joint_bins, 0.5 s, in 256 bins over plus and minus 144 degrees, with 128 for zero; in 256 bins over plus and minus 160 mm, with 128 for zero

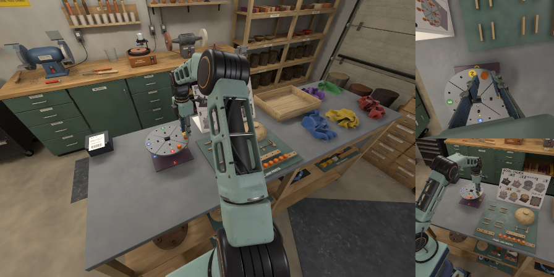R joints 19 47 20 73 -16 62 84, 633 -79 162, 1 0 -100, -99 -15 -1, 34. Torso joints 455. Base. Camera -5 100 716, 66 -31 -68, -43 -90 0

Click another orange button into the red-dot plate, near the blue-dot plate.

139 124 128 138 129 123 120 63 128 128 128 128
